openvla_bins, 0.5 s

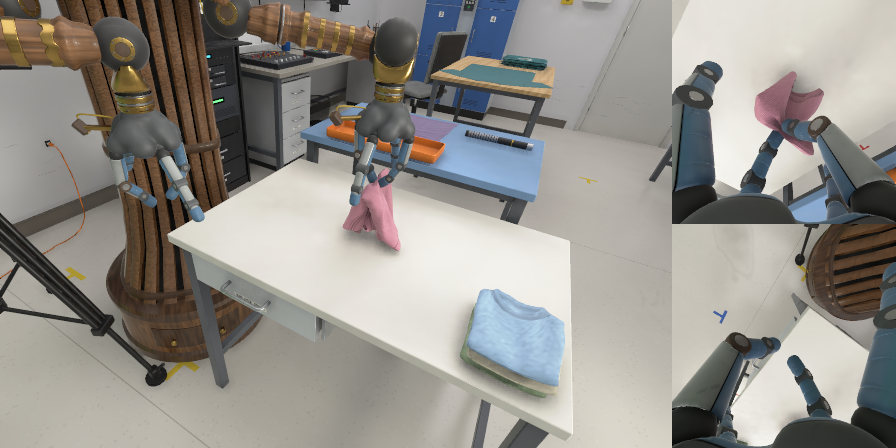R -369 -60 719, -6 82 57, 64 -40 65, 21, tips 0 -20 178, 146 0 157, 0 21 179, -146 0 157. L 96 -107 797, -6 82 57, -87 -32 38, 2, tips 0 9 177, 115 0 177, 0 -12 179, -116 0 177. Base. Camera 1231, 6 -82 -57

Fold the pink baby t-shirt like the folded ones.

128 128 128 128 128 128 28 128 128 128 128 128 128 128 128 128 128 128 128 132 108 112 128 137 134 0 128 128 128 128 128 128 128 128 128 128 128 128 128 128 128
